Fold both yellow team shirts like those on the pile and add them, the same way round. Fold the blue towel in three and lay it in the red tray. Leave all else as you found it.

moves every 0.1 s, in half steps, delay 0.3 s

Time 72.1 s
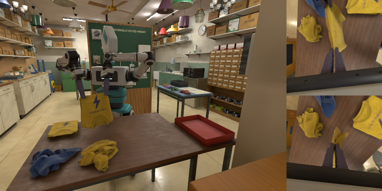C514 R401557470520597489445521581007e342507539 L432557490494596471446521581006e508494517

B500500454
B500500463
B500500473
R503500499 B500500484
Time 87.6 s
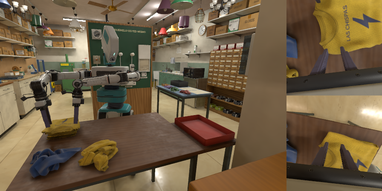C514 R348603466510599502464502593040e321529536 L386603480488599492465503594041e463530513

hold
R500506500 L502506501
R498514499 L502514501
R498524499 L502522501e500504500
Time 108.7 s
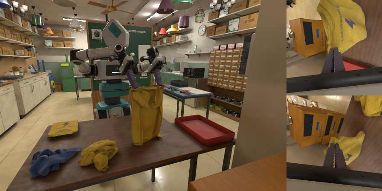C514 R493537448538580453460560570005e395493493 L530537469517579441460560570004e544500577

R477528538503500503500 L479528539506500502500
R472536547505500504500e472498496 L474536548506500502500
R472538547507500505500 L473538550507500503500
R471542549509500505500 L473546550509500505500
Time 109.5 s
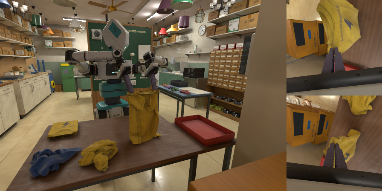C514 R485549462535584458458554573005e386494492 L522549484514583446458554573004e550503584

R466562558509502505500 L467562558509500505500e511518515
R467564558509500505500 L467564558511500506500e510520512
R467564558509500505500 L467564558511500504500
R470560553509500505500 L470560553509502504500
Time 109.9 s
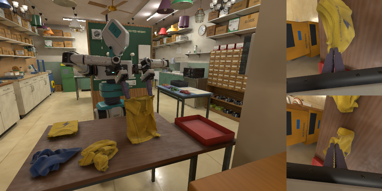C514 R478562475532587463457548576005e382498490 L515562496512586451456549576004e553507588

R473556550509498505500e492570486 L474554548507502505500
R472556552509498505500e487626482 L473556550509500505500
R467562554509500505500e490646492 L469562555511500504500e502514501
R464566557509502505500e492638505 L465568559511500504500e506526502
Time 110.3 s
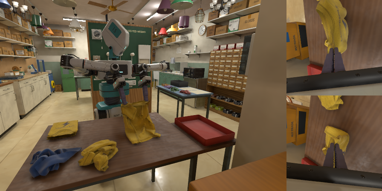C514 R471575487529590468455542578005e380506488 L508575507509590456455543579004e555512590

R465570559511502506500e489630517 L464570563511500506500
R464572561511500506500e494614528 L465572564511500506500
R465570559510500508500e491598531 L467568560511500506500
R468566556511500506500e490580533 L468566556511500506500
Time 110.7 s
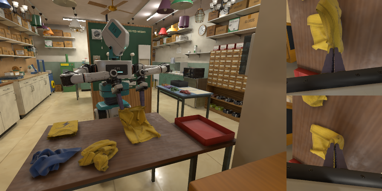C514 R465587497526593474454536581005e378529488 L502588518506592462454536581004e556516591

R472560552511500506500e489564530 L472560552511500506500
R474556546509500505500e488550527 L474554546511500506500
R476552540509500505500e488542526 L478550541509500505500
R477548538507500505500e486538525 L480548537507500503500
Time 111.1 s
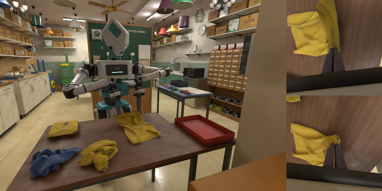C514 R457603511521596482452526584005e375554496 L494604532501595470452527584004e556525591

R480546537507500505500e486534525 L480548535507500503500
R481542533507500505500e488528521 L481542533507500503500
R483538528505500504500e487522517 L484538530507500505500
R485530522505500504500 L486530525505500504500
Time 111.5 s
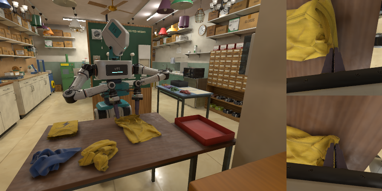C514 R452614520518598487451520585005e371563502 L489615541498597475451521585004e555532591

R489522517507500503500 L491522518506500502500
R494514511506500502500 L494514511506500502500
L498508506506500502500
L500506504
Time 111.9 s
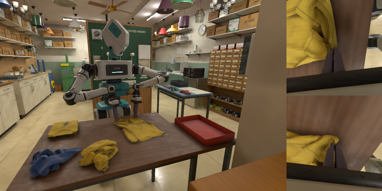C514 R449621525516598491451515586005e369566504 L486621546496598479451517586004e554536591

hold
hold
hold
hold
hold
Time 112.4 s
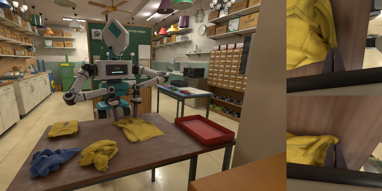C514 R449621525516598492451515586005e369567505 L486621546495598480451515586004e554536591

hold
R499500502502500501510 L499504504502500501510
R497500503502500501519 L498504506502500501520
R496500505 L496502509
R495500507499500502530e502508507 L497500507502500501522
R495498509e501512509 L497498507
R497496507500500500517e499510508 L495496507
R497492507502500501500e500506504 L496490509
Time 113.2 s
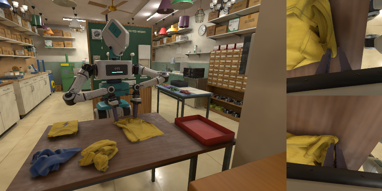C514 R448621527515599492451514586020e369567505 L485622548495598481451514586035e554536592

R495486507e501504503 L496484509502500501504
R495478509504500501500e504504501 L498478510
R493472506504500501503e506504502 L499474508504500501500
R494468504e506502500 L500470506
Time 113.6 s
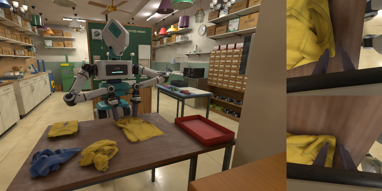C514 R447619528515599493450513586037e369569506 L485620550494598482451513586039e555536592

R493468502501498503500e507500498 L500468504504500501500
R489468496502488505500 L507466505506490500500
R485466488502478507500 L515466506506480500500
R478462479500472506500 L526462504506478500500
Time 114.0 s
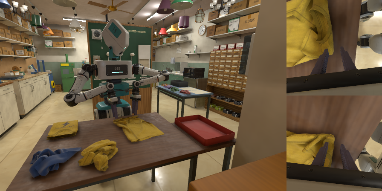C514 R446613529514599495450511586040e370569507 L484613551494598484451511586039e556532593

R474458473500470506500 L534458506509478499500
R470456467500472506500e476444467 L540456507509476499500
R467456462500472506500e468424460 L543456505507476498500
R468458460500472506500e464416465 L545458506507478498500
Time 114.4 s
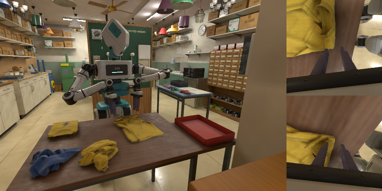C514 R441604525510600498434508574040e369563502 L490605552496599488438507578039e558527596

R469460463502472507500e465422474 L545460506509478499500
R470464465502472507500e471440485 L541464505509476499500
R475470469500470506500e478454490 L537472505510476497500
R481478476500470506500e488460491 L526478504508478496500
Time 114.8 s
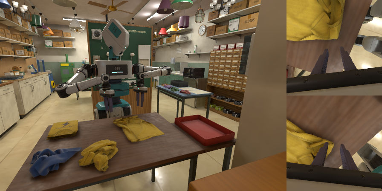C514 R434595517505600499419505559040e361546495 L499595554498600493425503566039e561521603

R487486484500474506500e496474494 L518486504507478498500
R494494493500484504500e497492497 L507494503504486500500
Re501498498 L502500501
hold
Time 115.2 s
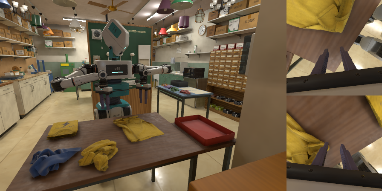C514 R430590512501600500408501540040e358538493 L505590555500600499415500552039e561518605

R500500500
hold
L500500500
R500500500500492500500 L500500500500502500500
R502500501500476500500 L498500499500506500500
R501500503500466500500 L498500499499508502500
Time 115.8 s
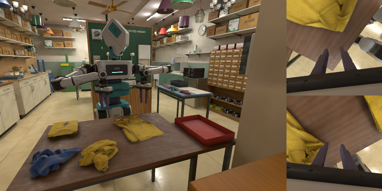C514 R430590511500600500407500538040e358538493 L505590555500600500414500550039e561518605

R501500503500462500500 L497500497499508502500
R502500505498462499500 L495500496497508501500
R504500506499462497500 L493500495497508501500
R504500506501462498500 L493500497499508502500
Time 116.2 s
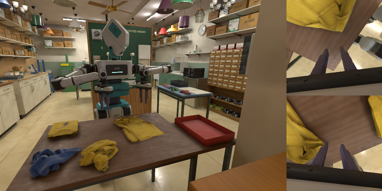C514 R430590512500600500402500520040e359538493 L505590555499600499416500554039e561518605

R504500508500462500500 L491498495499508502500
R505500508500464500497 L491498495497508501500
R507500509500464500500 L489500494497508501500
R507500509500462500500 L488500493499508502497
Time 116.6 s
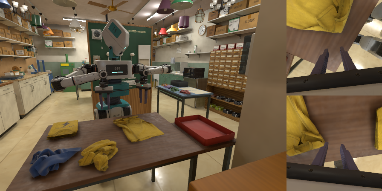C514 R431590513501600500400501491040e360538493 L504590554498600498419500559039e561518604

R507500509500462500500 L488498493499508502500
R507500509500462500500 L488498493497508501500
R507500509500462500500 L488500493497508501497
R508500507500464500500 L488500493499508502500
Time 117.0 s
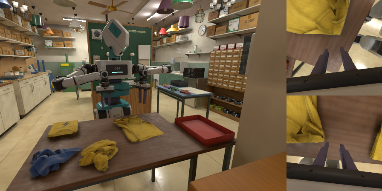C514 R432590515501600500407501463037e362538492 L501590552497600497423499564039e561518602

R508500507500464500500 L486500491499508504500
R508500507500462500497 L486500491497508503500
R509500505500462500500 L488498493497508501500
R511500506501462498500 L486498493499508502500
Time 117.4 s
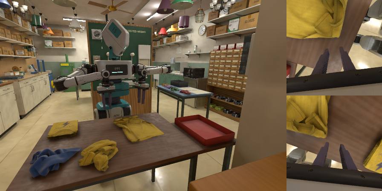C514 R434590517500600500419500441037e364538491 L499590551496600496427500568036e560519601

R512500507500462496500 L486498493499508502500
R517500506500462496500 L486500493497508501497
R519498507500462496500 L488500493497508501500
R521498508500462496500 L488500493499508502500
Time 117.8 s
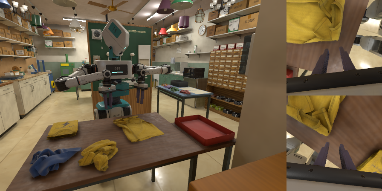C514 R436590518501600500442501418034e367538491 L496589549494600495432499573036e559519598

R522498510500462494500 L486498493499508502500e496496488
R524498511500462494500 L488498493497508501500e495494490
R524498509500462496500 L489500494497508501500e496498492
R524498509500462496497 L489500494499508502500e498502493
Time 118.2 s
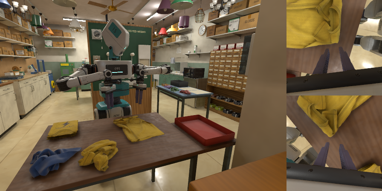C514 R440590520504600501469502405034e370538490 L493589547492600495436499577033e558519595

R524498509500462494497 L491498495499508502500e500502496
R522498510500460494500 L491498495499508502500e498500495
R520498510498460495500 L491500496497508501500e501500498
R519498507498462495500 L493500495497508501497
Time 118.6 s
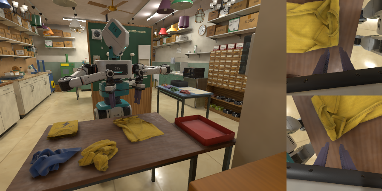C514 R445589522508600502497503400034e374538490 L490589546491599494441500581033e557519593

R517498506500462496500 L495500496497508501497
R511498506502462494500 L494500498499508502500
R507498505500462494500 L496500499499508502497
R506500502500470496500 L498500499499506502500
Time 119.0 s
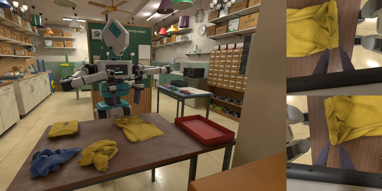C514 R450589524511599504527501404031e376538490 L489589545490599493446500584033e557519593

hold
hold
R500500500500500500500
hold
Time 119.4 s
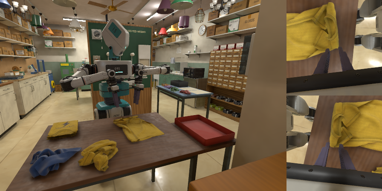C514 R451588525513599507550500413031e376538490 L488589545488599493450500587030e557519593

hold
R500504500 L500504500
R498516499e498508499 L500516500e500514500
R498532499e498526499 L500532500e500530500
R500546500e498540499 L500546500e500542500
R502554501e499548502 L500552500e500548500
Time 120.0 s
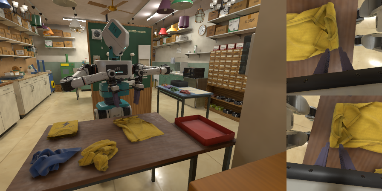C514 R451590525512599507550500413031e376539490 L488590545488599493450500587030e557520593

R500544500e500542500 L500544500e500542500
R500540500e500542500 L500540500e500542500
R500540500e500542500 L500540500e500542500
R500538500e500540500 L500538500e500540500
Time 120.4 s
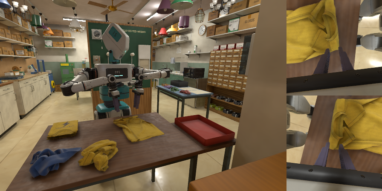C514 R451600525512599507550500413031e375548490 L488601545488599493450500587030e557530593

R500526500e503532499 L501528498e500532500
R500512500e501520498 Le499518502
Re501504498
hold
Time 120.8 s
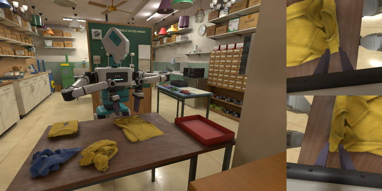C514 R451608525512599507550500413031e375555490 L488608545488599493450500587030e557537593

hold
R501502496507500505493 L502504494507500505494
R504504489516500508487 L502506488514500509488
R511508481520500510500 L507510477517500511500
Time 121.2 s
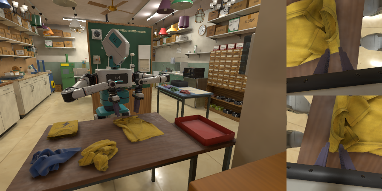C514 R451608525513599507550500413031e376557489 L488609545488599493450500587030e557539593

R514512473517500511481 L510514467520500510482
R516512470517500511500 L511516464518500509500
R513514471517500511496 L511518466517500511496
R510516478518500509500 L508518473517500511500
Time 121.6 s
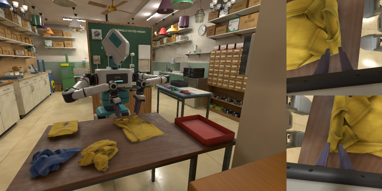C514 R453610521505598520549514414012e378558490 L489611540481598505451486586012e555541589

R507518486516500508500 L506520483516500508500
R503520493509500505500 L503522493509500505500
R501524498 L501524498
R501530503 L500526500
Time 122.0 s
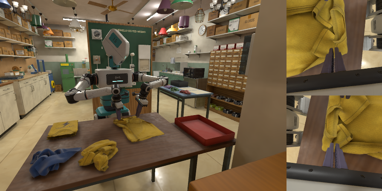C514 R456613516498594533548530417006e383560490 L491614534473595519453470583005e552545583

R499532502 L500526500
R499526502 L499522502
R499518502 L499516502e500500500
R499510504 L499508504
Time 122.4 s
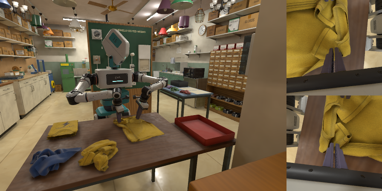C514 R456619516497594534547531418006e383563491 L491620534473594520453469583005e551549583

R495504507 L495502507
R493502514 L493500514
R490500520 L490500520
R489500524 L487500523
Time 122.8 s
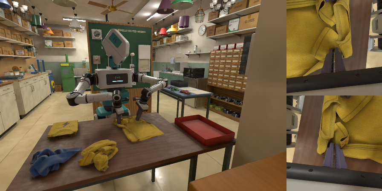C514 R455622517497594534547531418006e382564491 L491622535473594519453469583005e551549583

R486500527 L484500526
R485500529 L482500530
R484500530 L484500532
R484500532 L482500532
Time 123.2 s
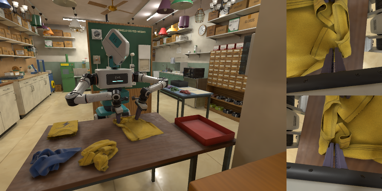C514 R453622522498594533547530417006e380564491 L488622540473594519453470583005e553549585

R481500533 L482500532
R482500532 L484500532
R482500530 L484502530
R485500529 L483502528
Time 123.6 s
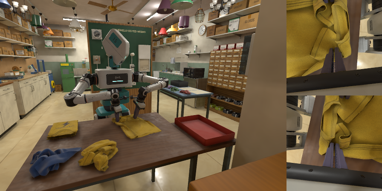C514 R449622529498594533547530417006e377565492 L484622547473594519453470583005e554549588

R486500525 L486500525e501494503
R486500520 L490500522
R487500517 L493498519
R491494514498500499500 L495494513498500499500
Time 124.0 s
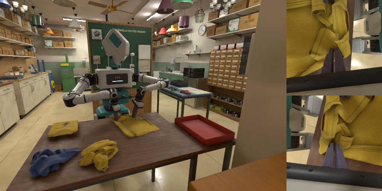C514 R446622535498594533547530417006e375566492 L481622553473594519453470583005e555549590

R493484508496500499500 L496486509495500496500
R492474505494500498500 L497474507495500496500
R490466505495500496500 L497464507495500496500
R492462504495500496500 L499462508494500498500
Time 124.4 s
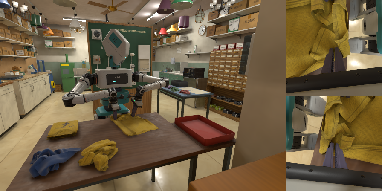C514 R443620538498595532548529417006e374566492 L480621556474595517452472583005e556548591

R495462502494500498500 L500462506494500498500
R497470501493500497500 L501470503495500496500
R497480501494500498500 L500480500495500496500
R497490501 L499490502
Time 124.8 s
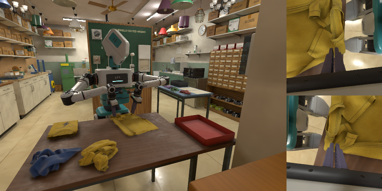C514 R442612538501596528548524416006e373562491 L479613558476596513452477584005e557544592

R500496500500498500500
R500500500
hold
hold
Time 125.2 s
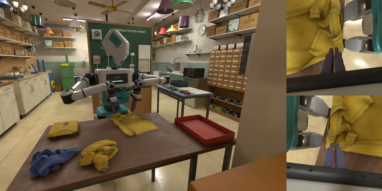C514 R441609539502597525549521415006e374560491 L479610558478597511451479585005e557542592

hold
hold
L499500497
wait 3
R504494500501500503503 L504502491495500496500
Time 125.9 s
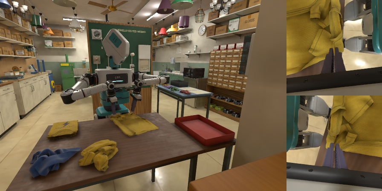C514 R441610539502597525549521415006e374560491 L479610558478597511451479585005e557542592

R507490498502500505504 L508502479492500493500
R511488498504500508500 L512504462493500491500
R516490497504498508507 L517504444493500491500
R520494499506498507500 L520506430493500491500
R523498502508498507503 L524506419491500490500e482492468
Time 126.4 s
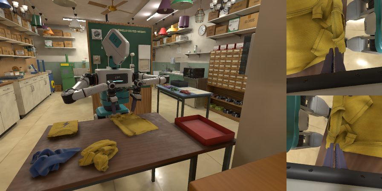C514 R442608538499596526548523416010e377559490 L480610554481598508451484585005e556541590

R527500502507498509500 L527506410491500490500e479488464
R531502503507498509503 L529506404491500490500
R535504503507500509500 L530508398491500490500
R537504503508500507500 L530508396491500490500
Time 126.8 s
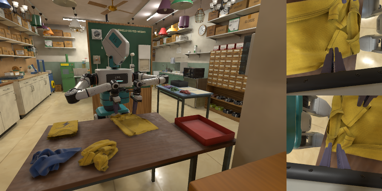C514 R447607538493595531548530418016e385559490 L485612539488599502450492586005e551540582

R537502503508498507500 L530506398491500490500
R537502503508498507505e545490506 L528506402491500490500e464496459
R535502504508498507500e545484506 L527506405490500492500e463496463
R533502504506498507503 L526504414490500492500
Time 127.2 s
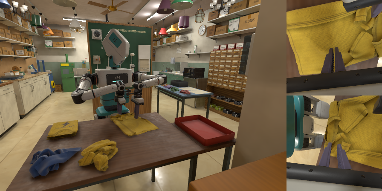C514 R454608539486592537546539420019e395560491 L492613516495600497450500586005e544540573

R528502504505498508500 L522506425489500489500
R523502502507500509503e533490508 L519504439489500489500
R515500501e519494505 L512502456491500490500
R506500500503500503500e507498503 L509500471492500493500
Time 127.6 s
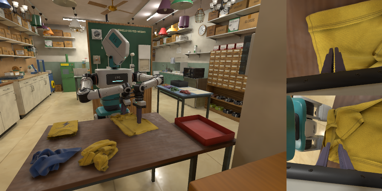C514 R462608540480589541545546423027e405558493 L497614497502600491450508586005e536540565

L503500486493500495500
hold
hold
R500500500
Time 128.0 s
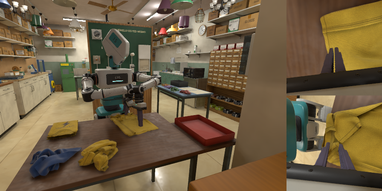C514 R464608540476586545543551425030e408557494 L500615489508599486451516586005e533540562

R500500500499500497500
R499504504491500495500
R496506509484500492500
R494510517483500489500
